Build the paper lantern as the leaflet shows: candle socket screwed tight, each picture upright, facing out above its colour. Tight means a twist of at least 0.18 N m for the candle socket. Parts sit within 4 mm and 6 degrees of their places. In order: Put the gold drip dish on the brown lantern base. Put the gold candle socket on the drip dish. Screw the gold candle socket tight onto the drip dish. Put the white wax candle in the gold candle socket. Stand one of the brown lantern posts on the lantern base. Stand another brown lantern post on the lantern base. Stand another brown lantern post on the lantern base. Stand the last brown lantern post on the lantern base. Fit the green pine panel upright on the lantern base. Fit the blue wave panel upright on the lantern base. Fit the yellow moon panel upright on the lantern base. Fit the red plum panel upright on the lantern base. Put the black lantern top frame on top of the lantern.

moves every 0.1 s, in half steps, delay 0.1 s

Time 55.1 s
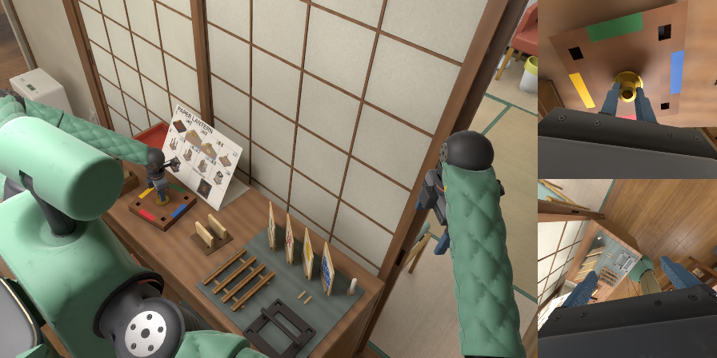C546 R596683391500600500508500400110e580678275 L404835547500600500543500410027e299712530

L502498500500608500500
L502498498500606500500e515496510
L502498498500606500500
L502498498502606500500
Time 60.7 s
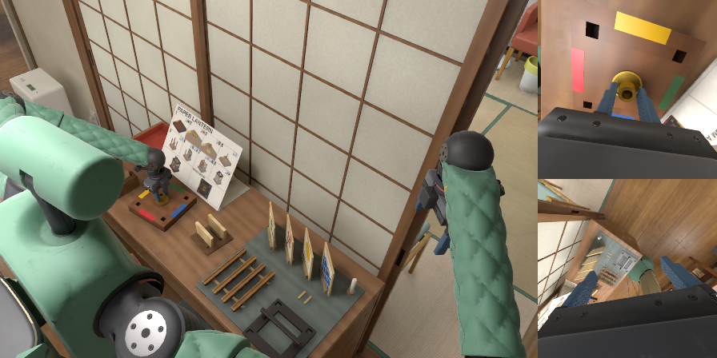C546 R596683390500600500508500400110e580678275 L404836547500600500553500585035e298714529

hold
hold
hold
L500496500500508500500
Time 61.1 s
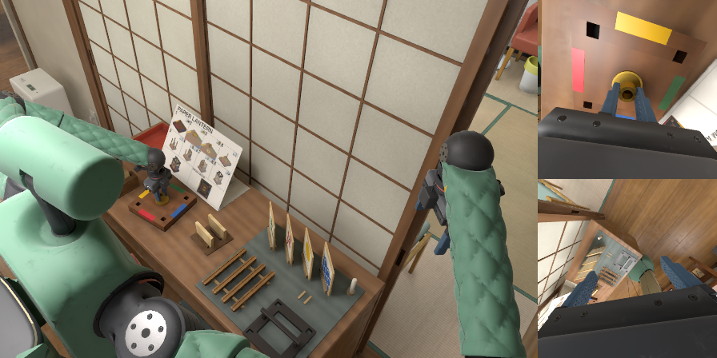C546 R596683390500600500508500400110e580678275 L404836547500600500553500585027e298714529

L500496500500542500500
L500498500500580500500
L500498500500596500500
L500498500500598500500
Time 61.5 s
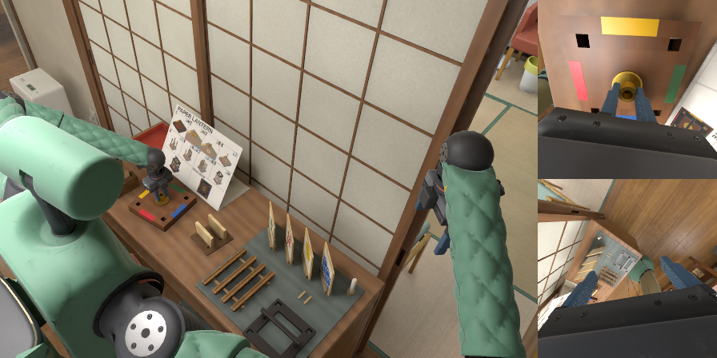C546 R596683390500600500508500400110e580678275 L404836547500600500576500564027e298714529

L500498500500602500500e513500508
L500498500500602500500
L500498500500602500500
L500498500500600500500
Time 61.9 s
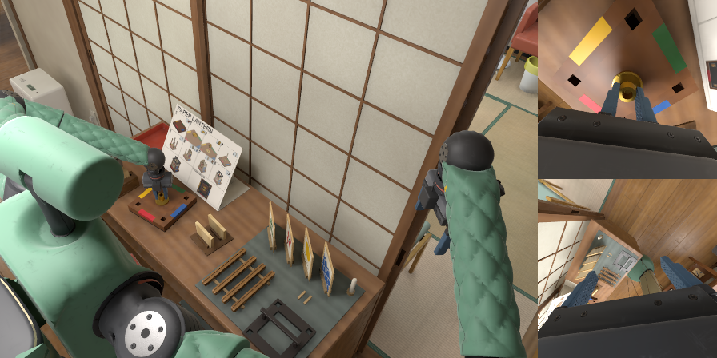C546 R596683390500600500508500400110e580678275 L404836547500600500600500496027e298713529

L500498500500598500500e513500508
L500498500500600500500
L500498500500600500500
L500498500500600502500
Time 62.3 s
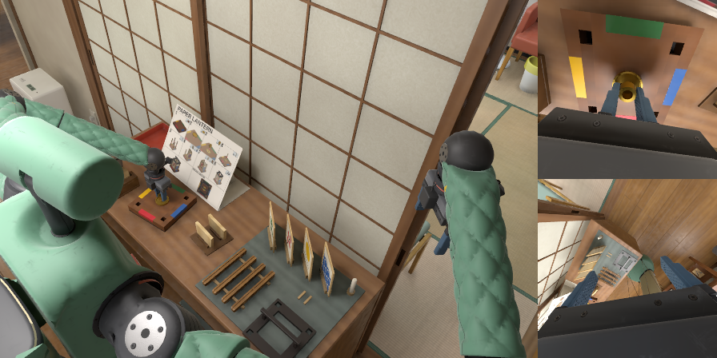C546 R596683390500600500508500400110e580678275 L404836547500600500570500428027e298712530

L500498500500600502500e517498511
L500498500500600500500
L500498498500602500500
L500498498500598500500
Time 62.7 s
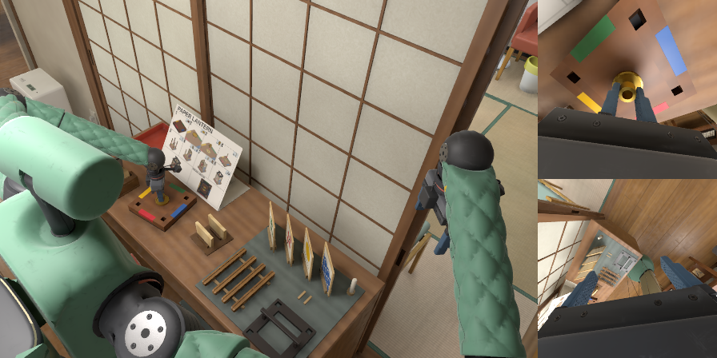C546 R596683391500600500508500400110e580678275 L404836547500600500501500400027e299712530

L500498498500600500500e513500508
L500498498500602500500
L500498498500602500500
L500498498500598500500e513500508
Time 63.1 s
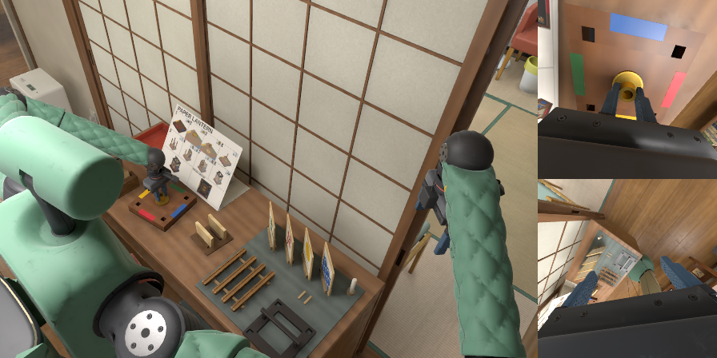C546 R596683391500600500508500400110e580678275 L404836547500600500433500426027e299711530

L500498498500600500500
L500498498500598500500
L500498498500584500500
L500498498500572500500e517496511
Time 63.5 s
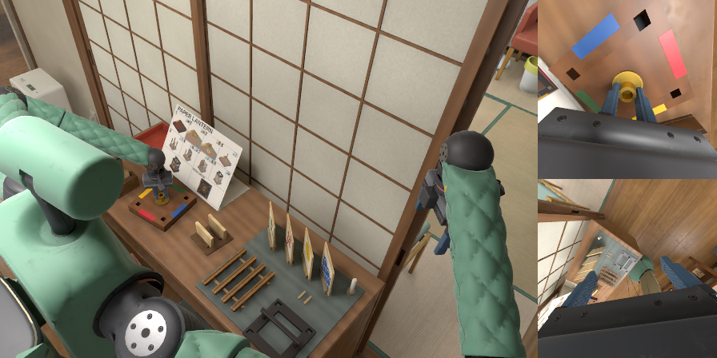C546 R596683391500600500508500400110e580678275 L404836547500600500400500491027e300710531

L500498498500568500500
L500498498502562500500
L500498498502538500500
L498498498500514500500
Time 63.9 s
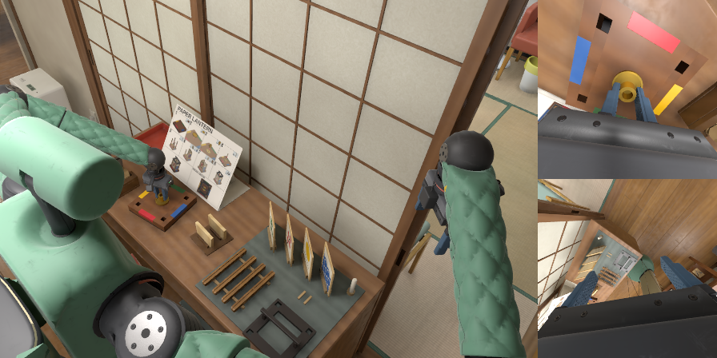C546 R596683391500600500508500400110e580678275 L404836547500600500408500540027e300709531

hold
hold
L500498498500504500514
L500498498500504500510
hold
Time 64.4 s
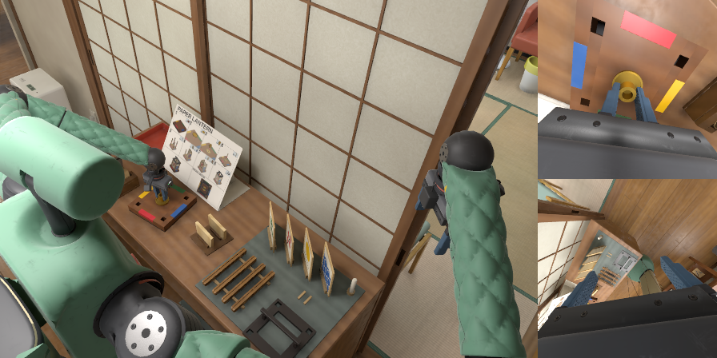C546 R596683390500600500508500400110e580678275 L404836547500600501411500545027e300709531

hold
L498496498
L498484498500500500500
L501466496500498500495
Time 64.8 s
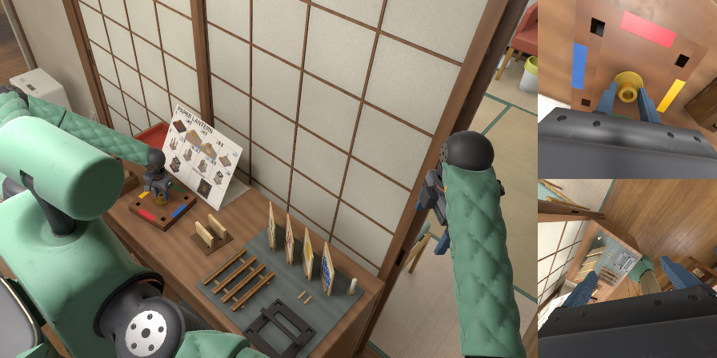C546 R596683391500600500508500400110e580678275 L404836547500600500411500546037e301709531

L514442490500494500500
L531424483500490500500
L549414473500486500500
L558418466500484500500
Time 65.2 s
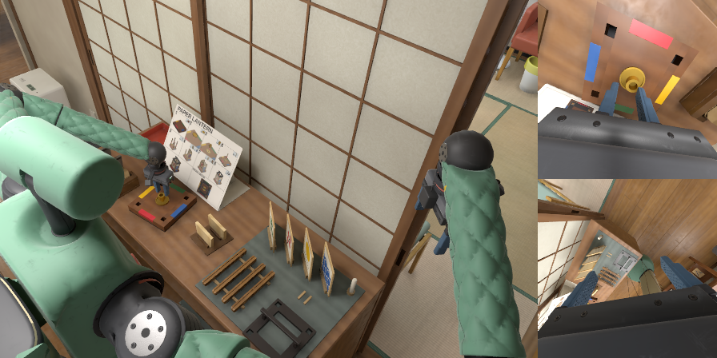C546 R596683390500600500508500400110e580678275 L408825545500600500409500542032e298707530

L571430460500482500500e550494530
L577446457500482500500
L586458453500482500500
L589470449500482500500
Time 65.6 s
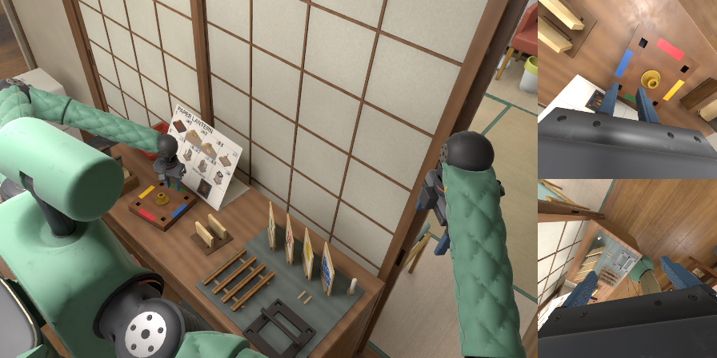C546 R596683390500600500508500400110e580678275 L423810537500600501405500530032e306706535

L591480447500482500500
L589486447500482500500
R496496497 L591488447500484500500e608514537
L591492449500484500500e614516532
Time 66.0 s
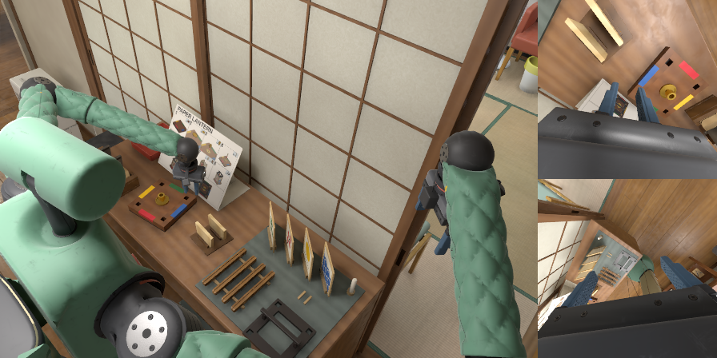C546 R596683390500600500508500400110e580678275 L443805526500600501401499517032e325709543

L591492449500484500500e615520526
L591494447498482498500e610520521
L591492449500482498500
L591492449500484500500
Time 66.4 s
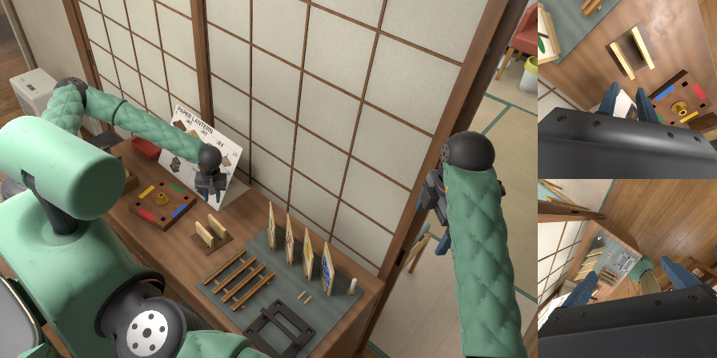C546 R596683390499600500508500400110e580678275 L464804515500600501400500504032e348712549

L591492447500484500500
L591492449500484498500e617518500
L591492449500484498500e616514496
L591492449500482498500e613516491
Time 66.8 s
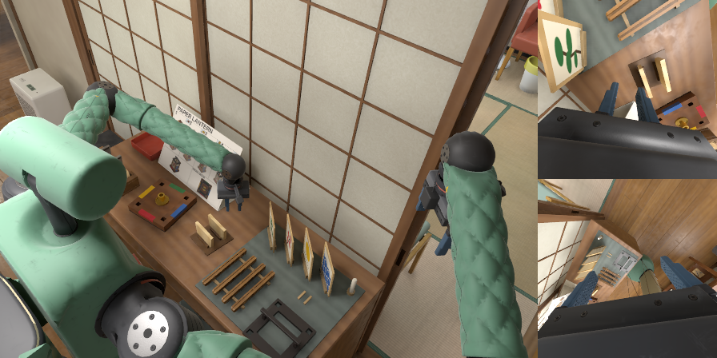C546 R596683390499600500508500400110e580678275 L484803503499600501400499491032e371716550

L591492447500482498500
L591490449500484500500
L591490449500484500500
L591492449500484498500e610516470
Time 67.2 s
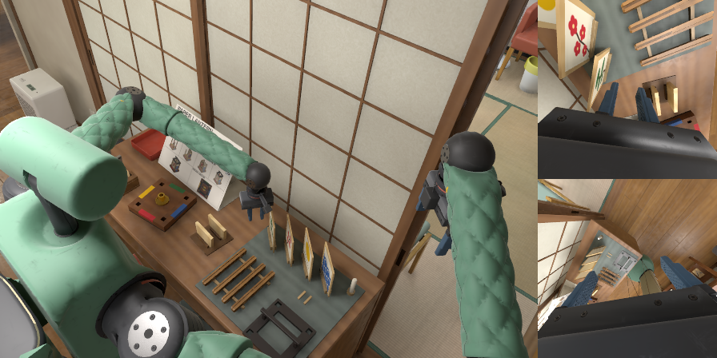C546 R596683390499600500508500400110e580678275 L505801492499600501402499478032e395719547

L593492450500482498500e608514466
L591492449500482498500e605516462
L589492449500484498500e604514457
L587492451500484500500e602512453
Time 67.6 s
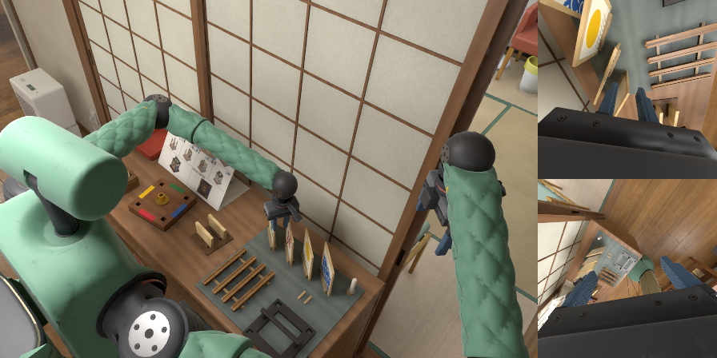C546 R596683390499600500508500400110e580677275 L526800481499600501406500465032e417722541

L591490449500484500500e599516449
L591492449500484498500e598514444
L591492447500482498500e599512438
L591494449500482498500e595512434
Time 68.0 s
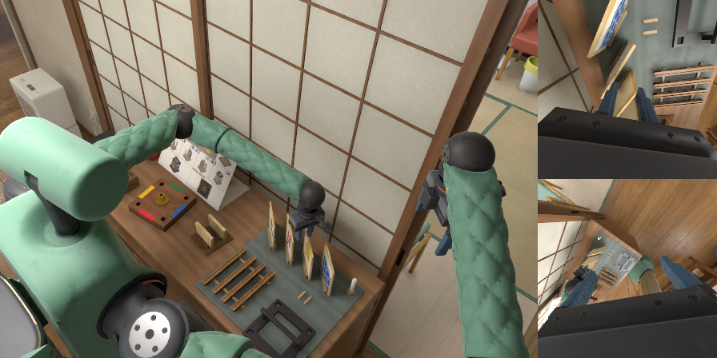C546 R596683390499600500508500400110e580678275 L546799470499600501411499454032e437723531

L591500447500482498500e594516428
L589508449500482498500e591520423
L587520451500482498500e588524416
L584530454500482498500e580528413
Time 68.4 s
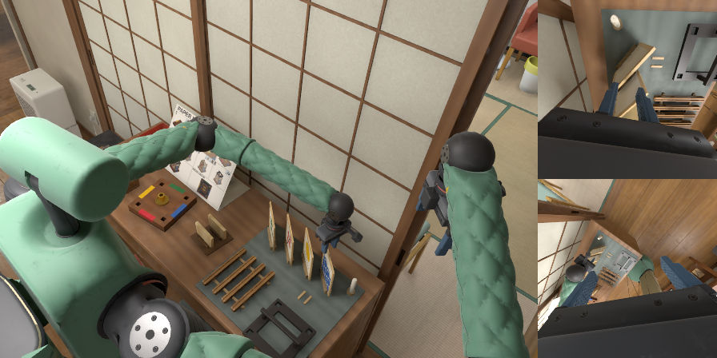C546 R596683390499600500508500400110e580677275 L567800459499600500418499442032e456726517

L575548459500482498500e575536410
L564562465500482498500
L549562473502486498500
L535552481502490498500
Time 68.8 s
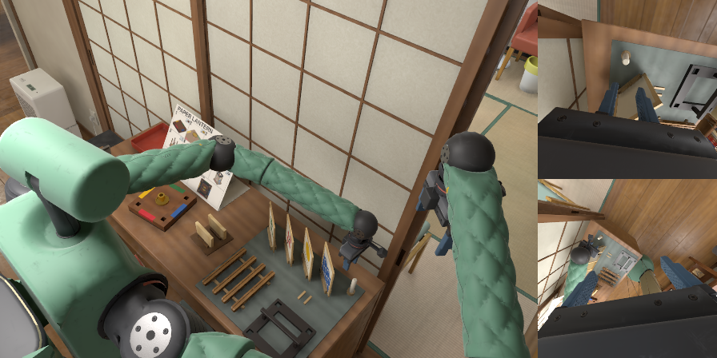C546 R596683390499600500508500400110e580677276 L584811449498600500427499431032e470732500

L520540487500492498500
L505524497
L498510500
hold
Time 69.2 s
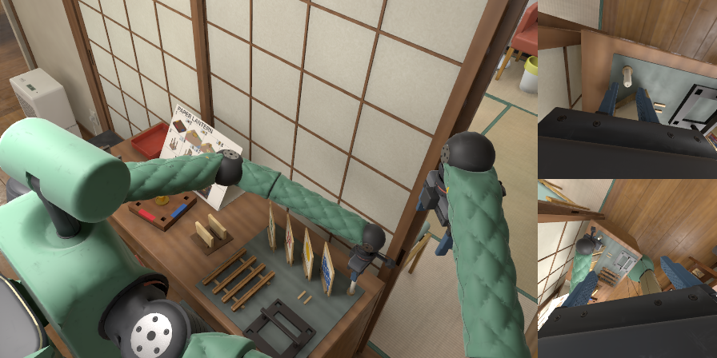C546 R596683390499600500508500400110e580677276 L590820446499600500431499427032e475737492

hold
hold
L498498500
hold
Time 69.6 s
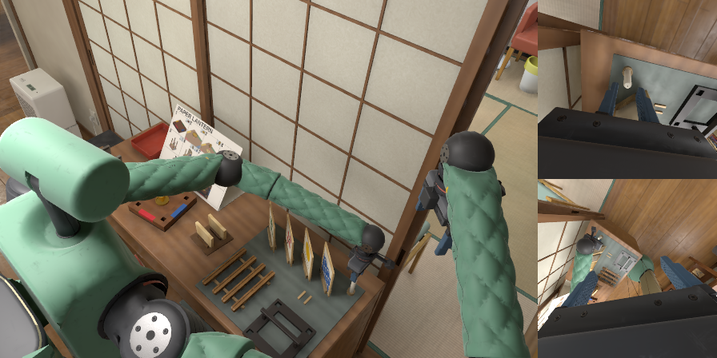C546 R596683390500600500508500400110e580677276 L590821446499600501431500427032e475738492

L496504501500500498500
L494516501
L494530501498500498500
L494544499e509526471
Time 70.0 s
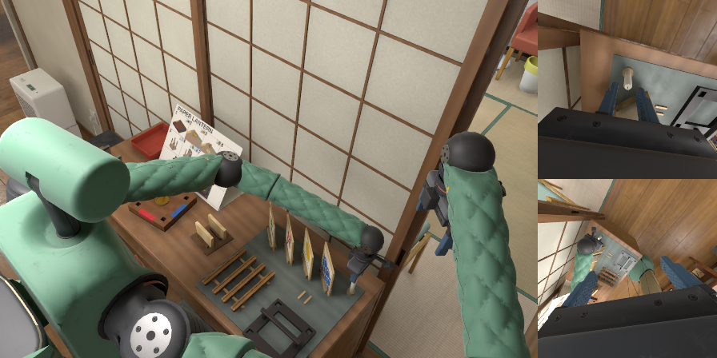C546 R596683390499600500508500400110e580677276 L590823446500600501431500427032e474739492

L496546499
L498532498
L496516499
hold
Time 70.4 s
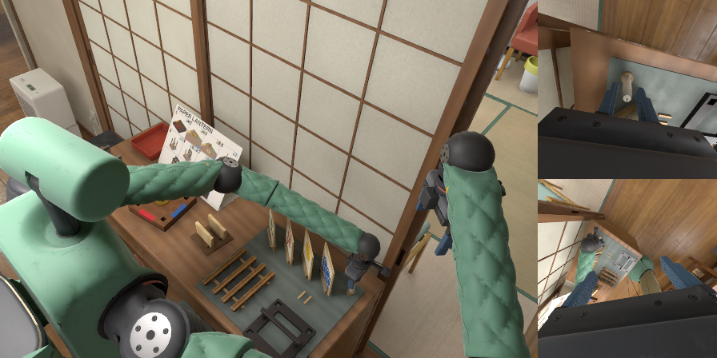C546 R596683390499600500508500400110e580677276 L590832446500600500431500427032e474743489

hold
hold
L498496502500500498468
hold
